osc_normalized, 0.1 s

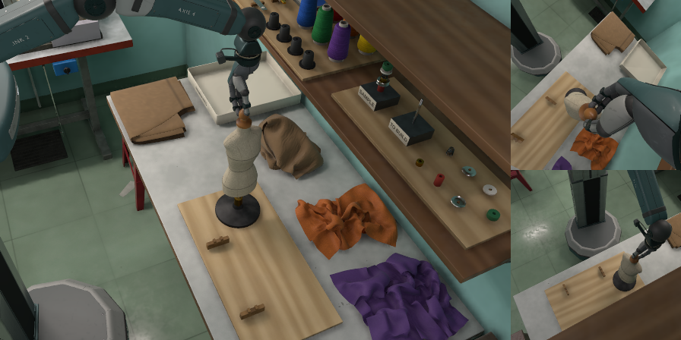R 700 4 424, 9 -60 -80, -13 79 -60, 22, tips 15 29 124, 24 67 125, 6 66 125. Camera 410 -994 1317, 22 65 -73, 97 -25 7

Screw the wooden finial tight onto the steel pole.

[0.002, -0.001, 0.002, 0.002, 0.003, -0.343, 0.83, 0.000, 0.000, 0.000, 0.000, 0.000, 0.000, 0.000, 0.000, 0.000]
